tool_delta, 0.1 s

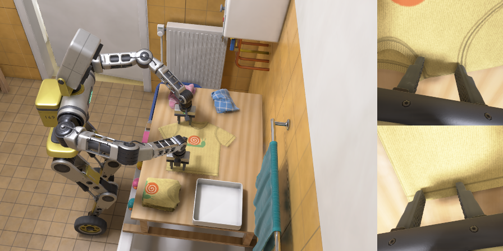R 11 1642 1039, -1 100 1, 99 1 -11, 50. L 44 1640 1334, 1 100 0, -99 1 11, 50. Base. Camera 2484, 3 78 62, 100 -4 0

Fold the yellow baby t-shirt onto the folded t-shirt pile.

R500500503 L500500501 B500500500
